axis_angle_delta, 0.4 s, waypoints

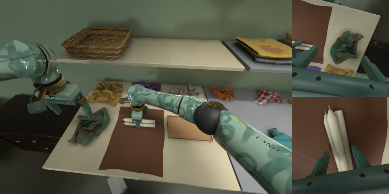R 482 81 855, 0 0 -100, 100 1 0, 56. L 361 297 1065, 1 0 -100, 1 100 0, 110. Base. Head 6 46. Camera 136 8 1406, 69 7 -72, 10 -100 0

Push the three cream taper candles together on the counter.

right position: 0.0 0.0 -1.2; gripper: 5.9
left position: 0.0 0.0 0.0
